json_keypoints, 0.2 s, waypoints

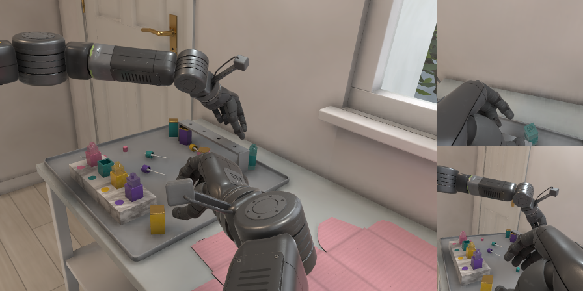R 431 -185 158, -9 71 -70, 66 57 50, 36, tips 15 21 124, 21 72 125, 4 72 125, -12 73 122, -28 75 109. L 764 6 109, 28 -38 -88, -81 -59 0, 16, tips 16 -25 124, 15 -70 125, 6 -43 74, -10 -40 66, -21 -39 59. Base. Camera 149 -551 472, 62 65 -44, 74 -68 5
{"right": {"points": [441.3, -270.5, 241.8, 412.5, -201.4, 143.9, 449.6, -169.3, 171.9], "thumb": [15.0, 20.9, 124.5], "index": [21.0, 72.3, 125.4], "middle": [4.1, 72.3, 125.4], "ring": [-12.4, 73.0, 121.7], "little": [-27.6, 74.8, 109.4]}, "left": {"points": [730.8, 51.7, 214.9, 749.7, -5.1, 109.4, 779.2, 16.4, 109.4], "thumb": [15.5, -24.9, 124.0], "index": [15.0, -69.7, 125.3], "middle": [6.2, -43.1, 73.9], "ring": [-9.6, -40.4, 66.1], "little": [-21.3, -38.6, 59.1]}, "base": [0.0, 0.0, 0.000]}

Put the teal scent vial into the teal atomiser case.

{"right": {"points": [440.2, -270.1, 242.3, 412.0, -200.8, 144.3, 449.4, -169.0, 172.4], "thumb": [15.1, 20.5, 124.5], "index": [20.9, 71.9, 125.7], "middle": [4.1, 71.4, 124.4], "ring": [-12.5, 72.6, 121.7], "little": [-27.5, 75.1, 109.4]}, "left": {"points": [735.8, 49.2, 205.7, 756.8, -8.4, 100.9, 786.1, 13.5, 101.1], "thumb": [15.6, -25.7, 124.0], "index": [14.9, -68.6, 125.3], "middle": [6.1, -43.2, 74.2], "ring": [-9.7, -40.5, 65.9], "little": [-20.8, -38.8, 58.4]}, "base": [-0.2, 0.4, 0.000]}
